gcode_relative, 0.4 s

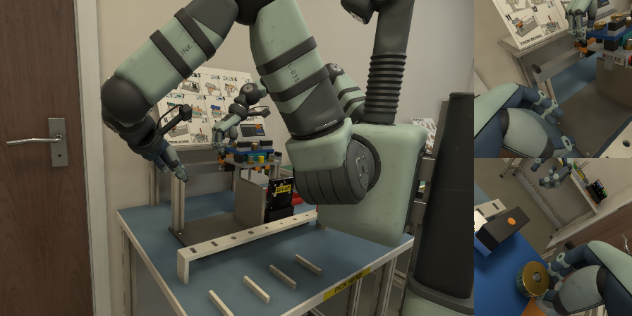R 460 28 248, 0 0 -100, 28 96 0, 8, tips 13 28 104, 20 48 106, 5 50 106, -9 36 47. L 377 267 235, -29 -49 -82, -86 50 1, 24, tips 12 -21 104, 19 -58 105, 5 -58 105, -8 -34 55. Base. Camera -64 651 401, 59 -78 -21, -79 -61 5

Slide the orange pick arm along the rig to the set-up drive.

T1 G91 G1 X-16.7 Y-53.7 Z0.2 A0.0 B0.0 C0.0 S0.0
